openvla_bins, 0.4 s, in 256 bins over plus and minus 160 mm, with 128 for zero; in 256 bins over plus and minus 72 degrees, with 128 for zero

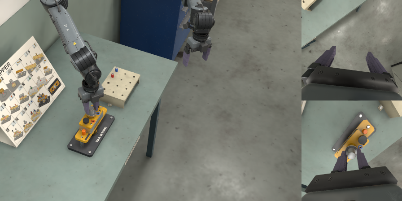R -253 34 1748, -9 69 71, 86 -31 41, 32. L 198 -181 1832, -8 69 72, 88 -29 38, 94. Base. Camera 1461, 8 -69 -72

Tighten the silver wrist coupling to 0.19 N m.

128 129 128 135 77 74 86 128 128 128 128 128 128 255 128 128 128
